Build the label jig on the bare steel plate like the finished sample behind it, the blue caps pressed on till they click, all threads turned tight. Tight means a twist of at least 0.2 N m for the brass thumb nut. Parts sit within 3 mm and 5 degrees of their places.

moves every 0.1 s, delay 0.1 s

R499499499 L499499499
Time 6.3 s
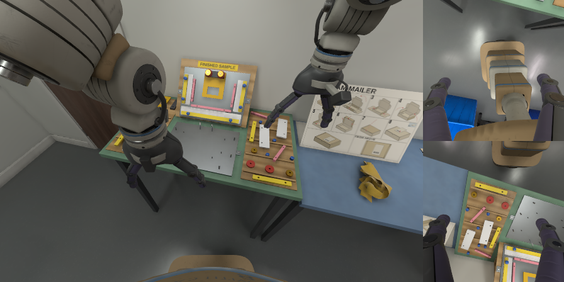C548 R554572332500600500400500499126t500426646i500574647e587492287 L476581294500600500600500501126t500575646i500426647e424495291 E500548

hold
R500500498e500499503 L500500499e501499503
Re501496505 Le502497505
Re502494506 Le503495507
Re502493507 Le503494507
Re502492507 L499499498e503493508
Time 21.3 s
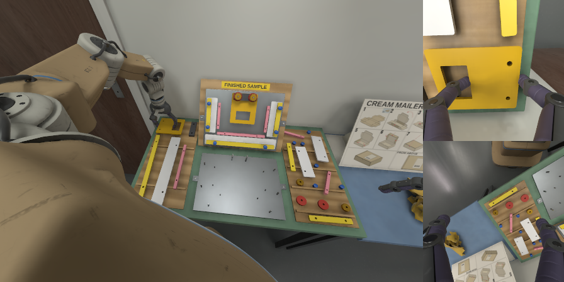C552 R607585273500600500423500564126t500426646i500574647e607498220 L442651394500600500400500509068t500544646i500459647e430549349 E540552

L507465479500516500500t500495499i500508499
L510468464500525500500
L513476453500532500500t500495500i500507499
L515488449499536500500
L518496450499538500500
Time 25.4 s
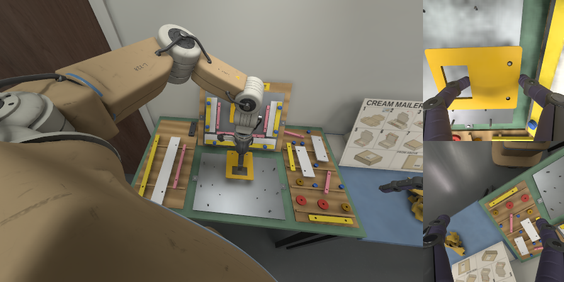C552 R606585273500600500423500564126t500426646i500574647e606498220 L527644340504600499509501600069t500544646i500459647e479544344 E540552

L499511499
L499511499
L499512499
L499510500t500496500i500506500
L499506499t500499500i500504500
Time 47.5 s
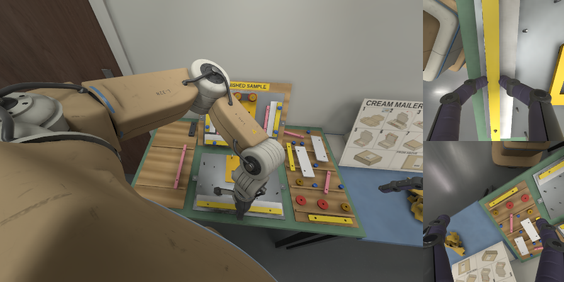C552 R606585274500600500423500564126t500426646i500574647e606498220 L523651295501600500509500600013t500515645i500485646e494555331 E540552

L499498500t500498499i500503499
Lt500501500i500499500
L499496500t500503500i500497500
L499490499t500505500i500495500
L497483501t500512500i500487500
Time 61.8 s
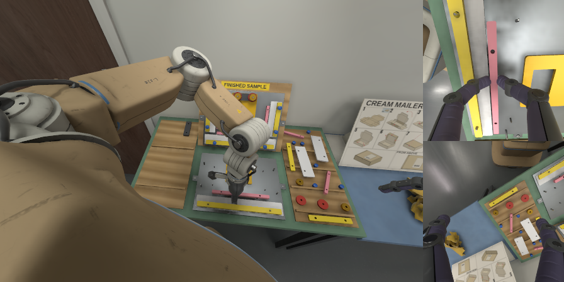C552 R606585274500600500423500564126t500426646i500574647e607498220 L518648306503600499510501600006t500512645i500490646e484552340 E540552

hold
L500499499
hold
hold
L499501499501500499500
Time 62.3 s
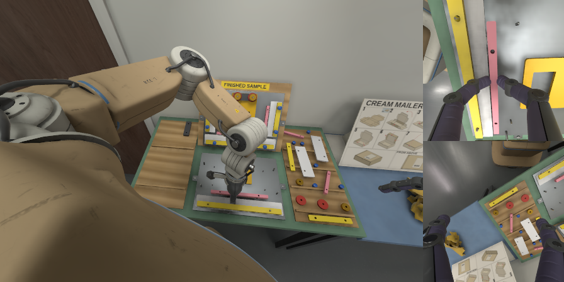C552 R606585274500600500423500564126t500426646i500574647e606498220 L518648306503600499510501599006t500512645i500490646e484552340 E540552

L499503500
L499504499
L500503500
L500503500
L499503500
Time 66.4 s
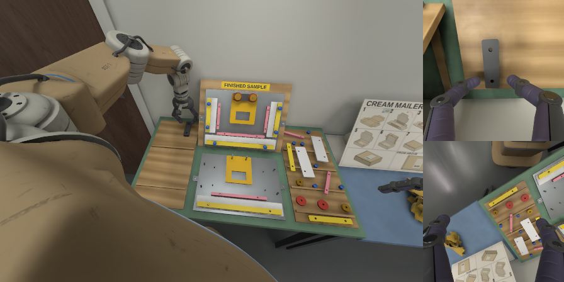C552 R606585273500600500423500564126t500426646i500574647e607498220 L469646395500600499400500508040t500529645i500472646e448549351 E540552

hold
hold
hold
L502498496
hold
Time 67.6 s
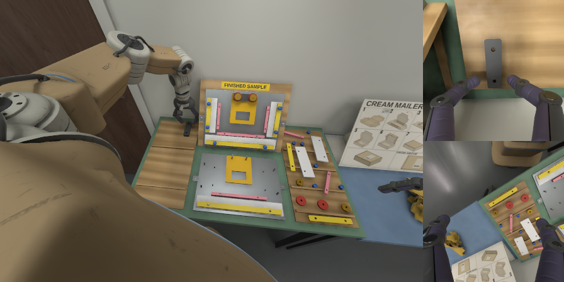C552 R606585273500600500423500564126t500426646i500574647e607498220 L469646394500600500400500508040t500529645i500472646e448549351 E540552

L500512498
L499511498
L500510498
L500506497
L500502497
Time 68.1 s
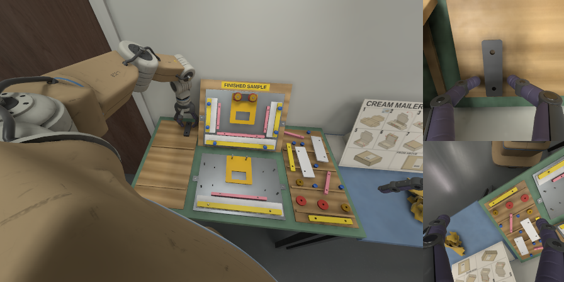C552 R606585273500600500423500564126t500426646i500574647e607498220 L469653394500600500400500508040t500529645i500472646e451554349 E540552

hold
Lt500500501
Li500500501
Lt500496500i500504500
Lt500495500
Lt500495500i500505500
L499499496t500495500i500505500
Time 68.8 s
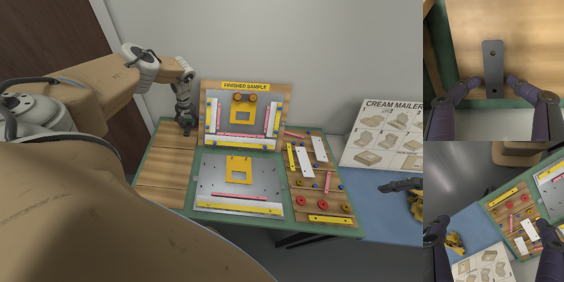C552 R606585274500600500423500564126t500426646i500574647e607498220 L470654394500600500400500508036t500526646i500474646e452555349 E540552

Lt500495500i500505500
L500499497t500495500i500505500
Lt500495500i500505500
Lt500494500i500501500
Lt500497499i500503499
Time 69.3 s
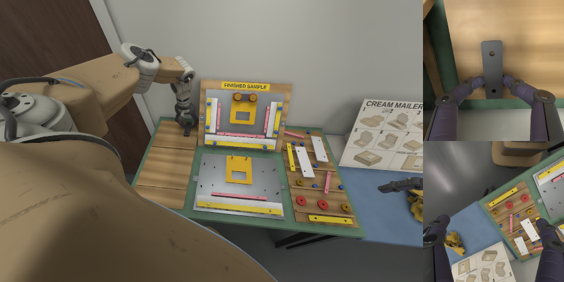C552 R606585274500600500423500564126t500426646i500574647e607498220 L469653394500600500400500508025t500521647i500479647e452555350 E540552

Lt500495498i500509497
Lt500492497i500514495
Li500514495
Lt500491497
L500493497
L500485497
L497474494501502499500
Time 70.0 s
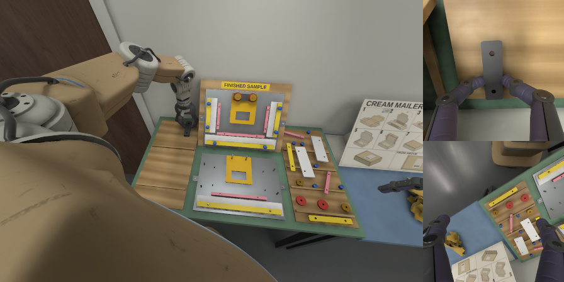C552 R606585273500600500423500564126t500426646i500574647e607498220 L470651394500600500400500508023t500520646i500480646e450553350 E540552

L493465489501505500500
L484464477500510500500
L476469464499515500500
L471480452499520500500e445481488
L471490443500524500500
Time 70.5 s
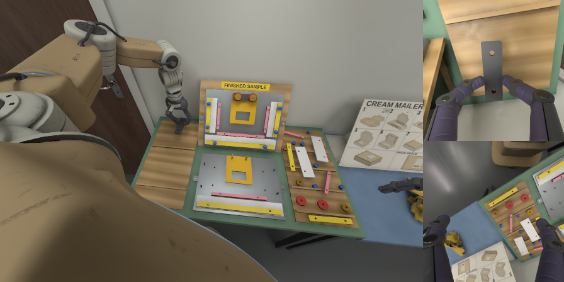C552 R606585273500600500423500564126t500426646i500574647e607498220 L461637381501600501404500529023t500520646i500480646e425540348 E540552

L488497440499527500500
L514499443499529501500
L539499455499531501500
L556499470499531501500
L564498480499532500500e561498518
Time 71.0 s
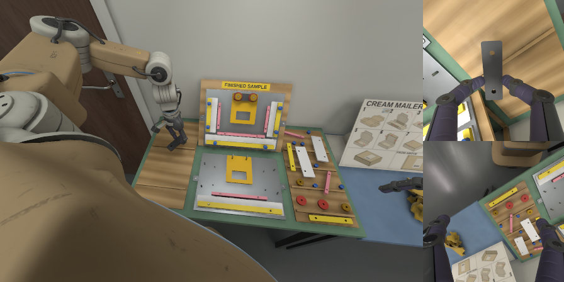C552 R607585274500600500423500564126t500426646i500574647e607498220 L467636358500600502427499568023t500520646i500480646e420540346 E540552

L568498483499533500500
L566498485500531500500
L567498485500530500500
L567498485500529500500
L566498486500526499500
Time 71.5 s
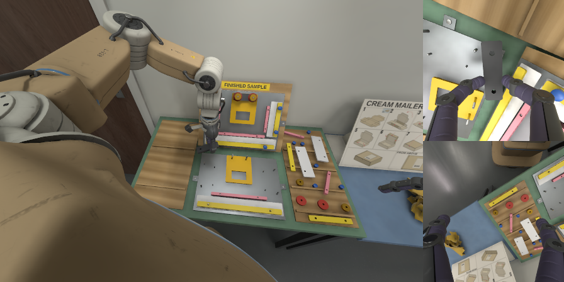C552 R606585274500600500423500564126t500426646i500574647e607498220 L505636350500600500480500598023t500520646i500480646e458540351 E540552

L563499487500522499500
L557500488500518499500e557500479
L543503490501512500500
L528505494501508499500
L514505496
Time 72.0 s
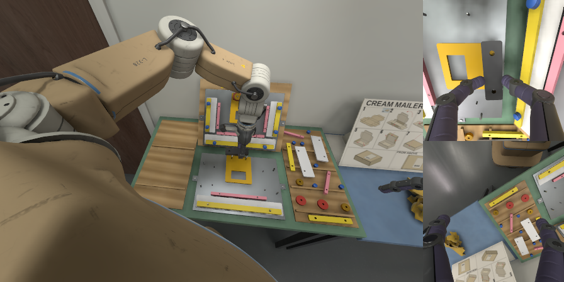C552 R606585273500600500423500564126t500426646i500574647e606498220 L530638345500600500509500600023t500520646i500480646e483541342 E540552

L504502499
L499500499
hold
hold
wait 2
L497499501
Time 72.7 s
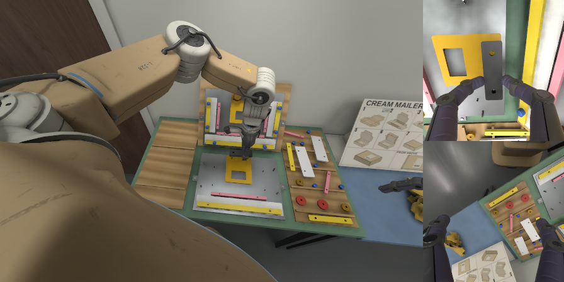C552 R606585273500600500423500564126t500426646i500574647e606498220 L532639344501600500509500600023t500520646i500480646e484541341 E540552

hold
hold
hold
L499501499500501505500
L500502499501501508500
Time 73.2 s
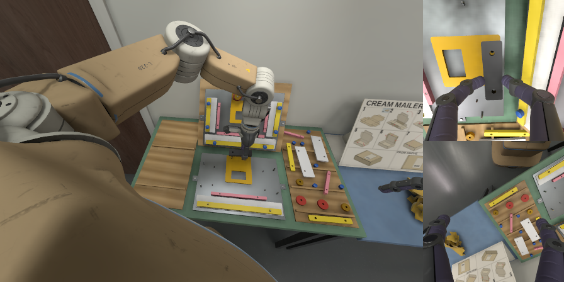C552 R606585273500600500423500564126t500426646i500574647e606498220 L531639345501600500509500600023t500520646i500480646e484542341 E540552

L501503498501501506500
L500502498
L498503499
L498504500
L498506500
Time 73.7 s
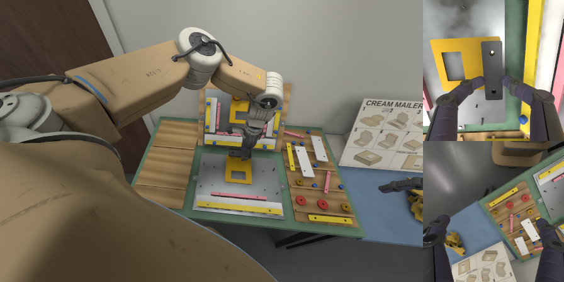C552 R606585273500600500423500564126t500426646i500574647e606498220 L531642345493600501511500599023t500520646i500480646e490544337 E540552

L499509499
L499510499
L499510499
L498510499
L498509499
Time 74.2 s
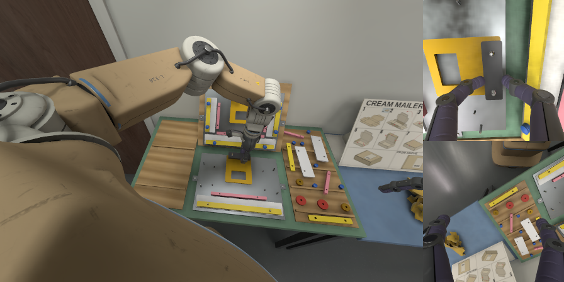C552 R606585273500600500423500564126t500426646i500574647e606498220 L531647345493600501511500599023t500520646i500480646e491548336 E540552

L498505499
hold
hold
L499498499
Lt500493498i500510497
Lt500498499i500503499
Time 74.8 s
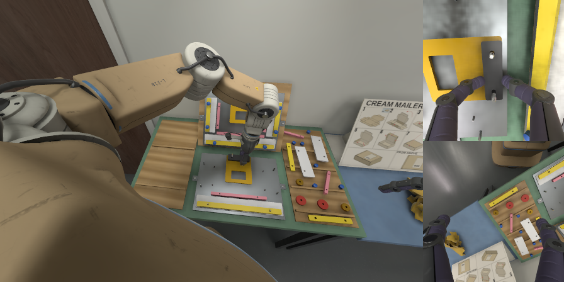C552 R606585273500600500423500564126t500426646i500574647e606498220 L531649345493600501511500599023t500520646i500480646e491549335 E540552

L499497499t500501500i500499500
Lt500503500i500497500
L499496499t500505500i500495500
L498490499t500506500i500494500
L497481499t500504500i500496500
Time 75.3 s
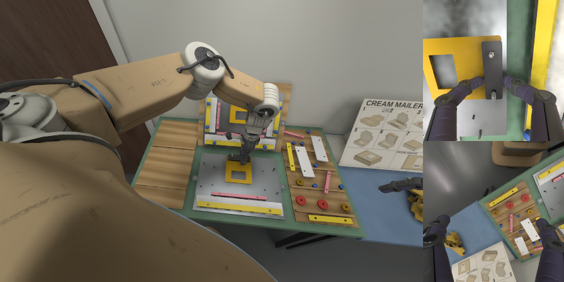C552 R606585273500600500423500564126t500426646i500574647e606498220 L531649345493600501511500599031t500524646i500476646e491548336 E540552

L493470498
L488461496
L483455495499500499500
L479456495e476468514
L468461492499500498500e468466514
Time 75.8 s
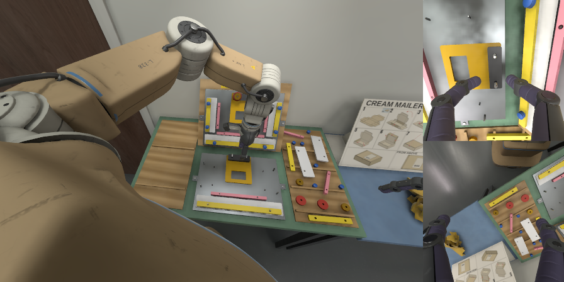C552 R606585273500600500423500564126t500426646i500574647e606498220 L528634344494600501511499599037t500527646i500473646e484538341 E540552

L455469489e457472516
L443482486499500498500e447485517
L438493485
L439499485499500499500
L446500486499500499500
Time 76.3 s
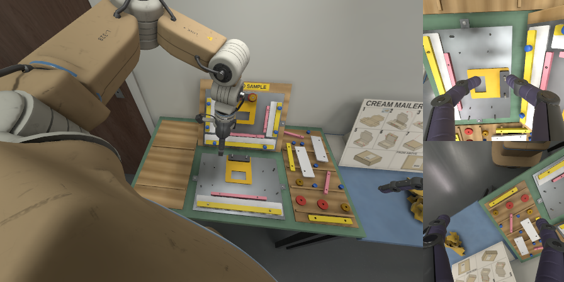C552 R606585274500600500423500564126t500426646i500574647e607498220 L502621338499600501511499599037t500527646i500473646e454527350 E540552

L459499489
L473499492
L486499496
hold
hold
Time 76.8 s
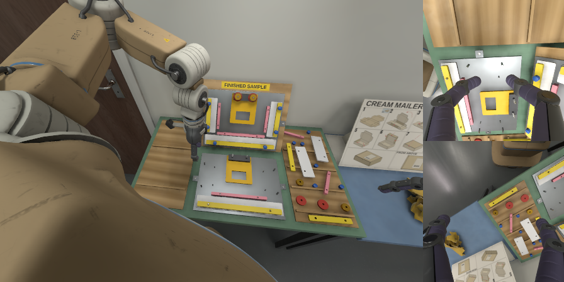C552 R606585274500600500423500564126t500426646i500574647e607498220 L486621334500600500511500599037t500527646i500473646e442528351 E540552

hold
L500499498
hold
B500499502
B500498507
B500495515
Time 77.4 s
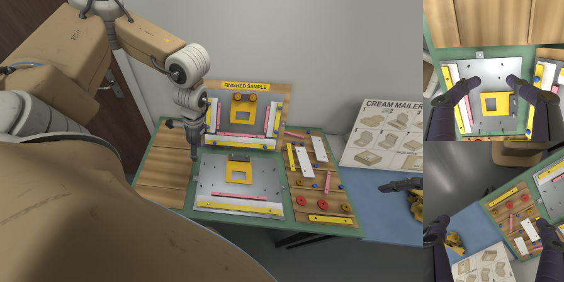C552 R606585274500600500423500564126t500426646i500574647e607498220 L487621334499600500511500599037t500527646i500473646e442528350 E540552

B500492523
B499489531
B499487540
B499484548
B500481554
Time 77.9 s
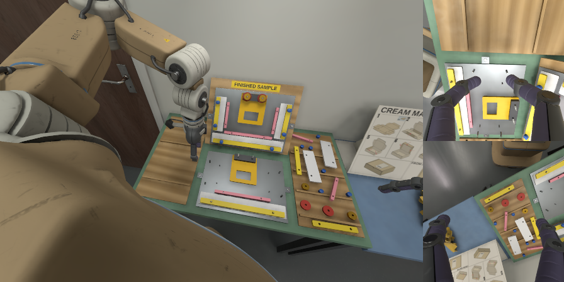C552 R606585274500600500423500564126t500426646i500574647e608498222 L486621334499600500511500599037t500527646i500473646e441528349 E540552

B500479560
B500478566
B500476572
B500474576
B500472581
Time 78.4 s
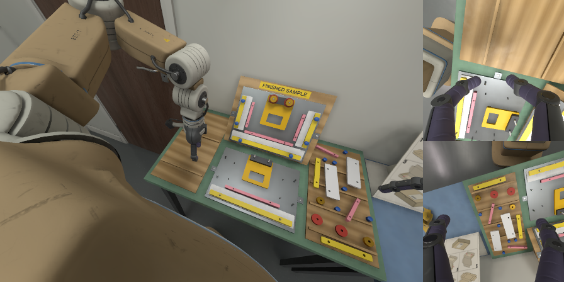C552 R606585274500600500423500564126t500426646i500574647e608498222 L487621334499600500511500599037t500527646i500473646e440528348 E540552

B500472584
B500471585
B500470587
B500470588
B500471586
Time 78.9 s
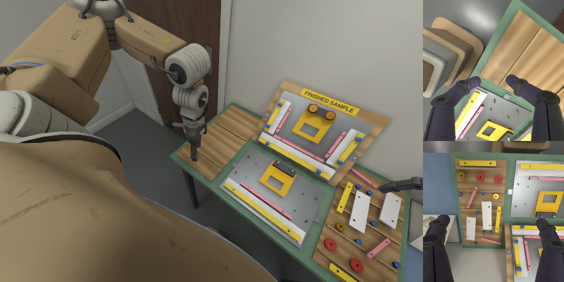C552 R606585274500600500423500564126t500426646i500574647e608498223 L487621334499600500511500599037t500527646i500473646e440528348 E540552

B500471586
B500471585
B501472584
B500472581
B500474576
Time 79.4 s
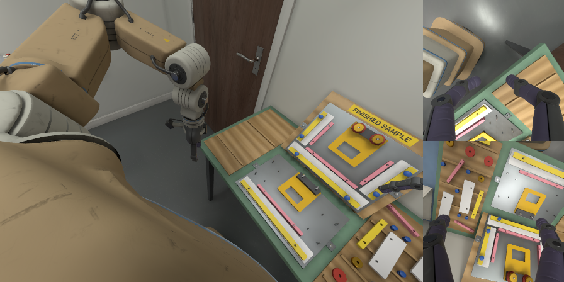C552 R606585274500600500423500564126t500426646i500574647e607498221 L487621334499600500511500599037t500527646i500473646e443528351 E540552

B500476570
B500478565
B499480559
B499482554
B500485545
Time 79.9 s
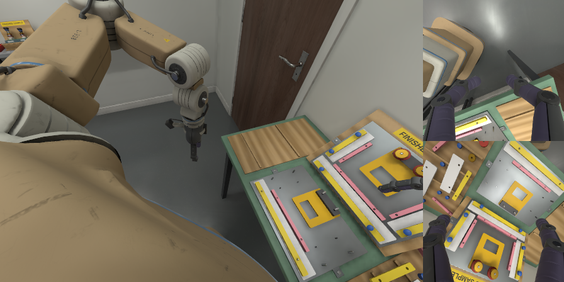C552 R606585274500600500423500564126t500426646i500574647e607498222 L486621334499600500511500599037t500527646i500473646e441528349 E540552

B500487539
B500489531
B500492522
B500495514
hold
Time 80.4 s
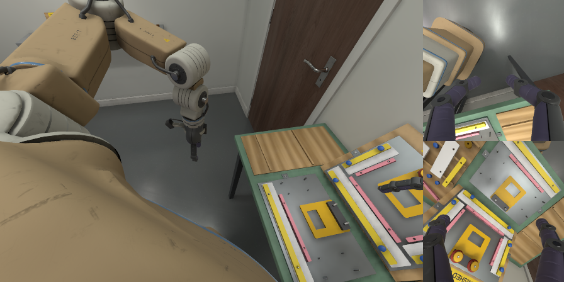C552 R606585274500600500423500564126t500426646i500574647e607498221 L486621334499600500511500599037t500527646i500473646e442528351 E540552

hold
hold
hold
hold
E498500
E485500
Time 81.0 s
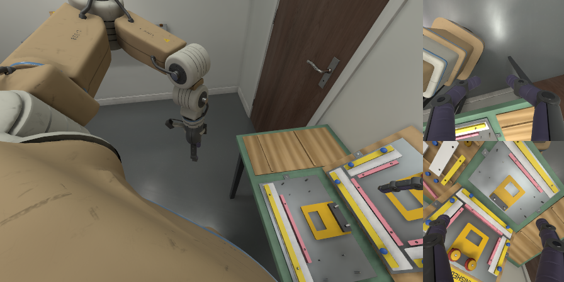C552 R606585274500600500423500564126t500426646i500574647e607498220 L486621334499600500511500599037t500527646i500473646e443528351 E540552

E460500
E427500
E393500
E367500
E349500
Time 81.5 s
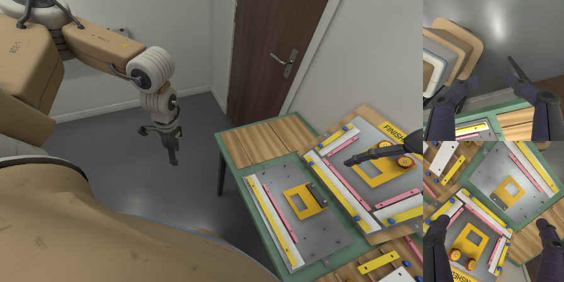C552 R589585304500600500407500538126t500426646i500574647e605498254 L456621325499600500480500598037t500527646i500473646e409528328 E522552

E342500
E346500
E359500
E384500
E416500
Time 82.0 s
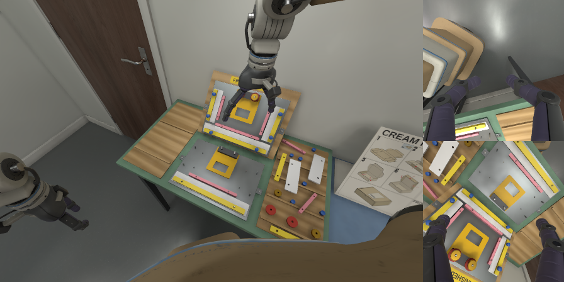C552 R519585345500600500406500467126t500426646i500574647e565498318 L406621274499600500420500560037t500527646i500473646e369528245 E481552

hold
hold
hold
hold
hold
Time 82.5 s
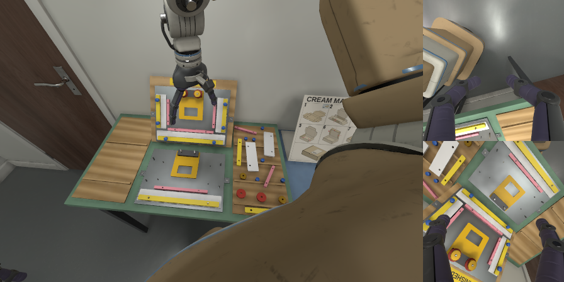C552 R486585346500600500419500441126t500426646i500574647e538498334 L398621245500600499406500535037t500527646i500473646e371528207 E464552

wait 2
R508504501500501500500t500508500i500492500
R517510503500503500500t500512500i500488500
R530519507499506500500t500511500i500489500
R541527511499509500500t500509499i500490499
R549533513499512499500t500506500i500489500e537527519
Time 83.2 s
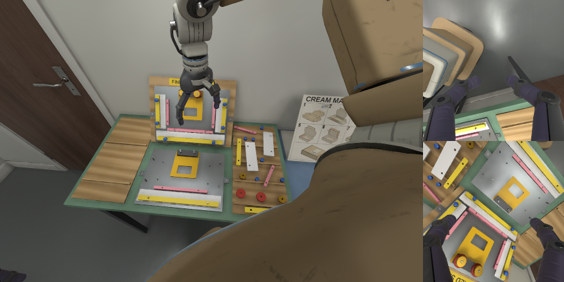C552 R494591349500600499416500446107t500438646i500562647e547503339 L398622245500600499406500535037t500527646i500473646e372528206 E464552

R555536514499515499500t500505500i500489500
R556537515499517499500t500506500i500488500
R556538514498518499500t500507500i500489500e542534509
R555537514498519499500t500507500i500489500
R556538514498520499500t500508500i500490500e539536501
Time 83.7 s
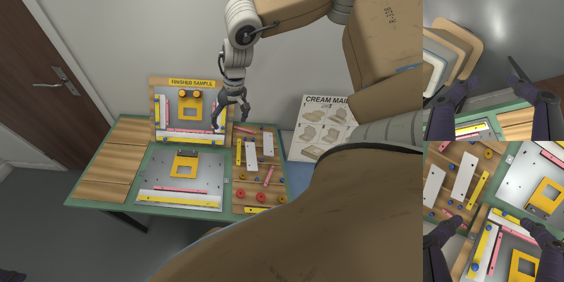C552 R518609355501600496405500468083t500447646i500547647e565516344 L398621245500600499406500535037t500527646i500473646e371528206 E464552

R555537514499519499500t500508500i500495500e536534497
R554537514499518499500t500508500i500496500e533530494
R555537514499518499500t500508500e530528492
R555537514499517499500t500497500i500498500e525528491
R551536513499514500500t500504499i500487498e519525492
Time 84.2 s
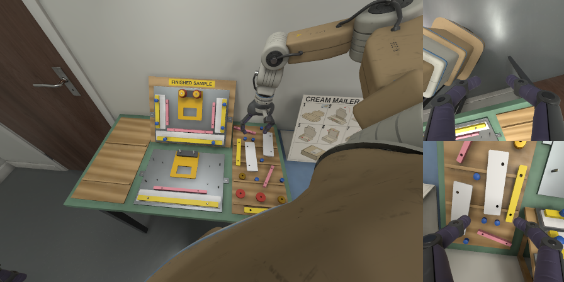C552 R546629363500600492400500502063t500458646i500538647e585533342 L398622245500600499406500535037t500527646i500473646e371528206 E464552

R541532511500510500500t500504500i500499500e511521493
R530524508501507500500t500508499i500492498e506516497
R518516504501504500500t500503500i500506500
R508508501
R502502499i500506501
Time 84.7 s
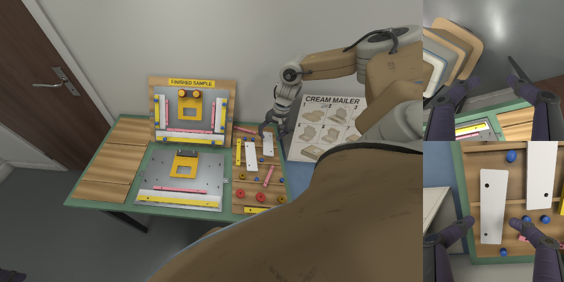C552 R566644369499600491402501519050t500464646i500531646e591542338 L398621245500600499406500535037t500527646i500473646e371528206 E464552

R500499498500500499500
hold
R499498499500500500500
hold
R499503499
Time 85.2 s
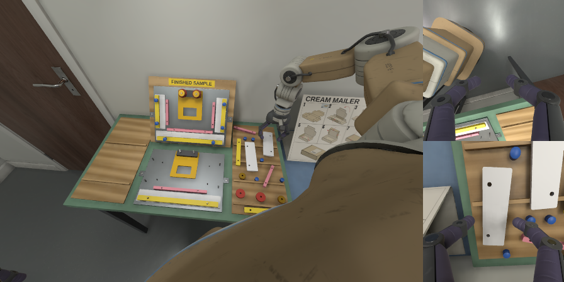C552 R567645369499600491402501520057t500463646i500537647e591542339 L398621245499600499406500535037t500527646i500473646e371528206 E464552

R498509500501500500500
R498513500
R499513500
R500511499
R500509499
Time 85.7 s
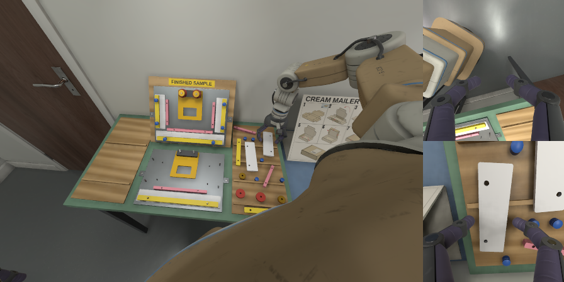C552 R566651369499600491402501520057t500463646i500537647e589545340 L398621245500600499406500535037t500527646i500473646e371528206 E464552

R500505498
hold
hold
Rt500505500i500495500
R500499498
Rt500505500
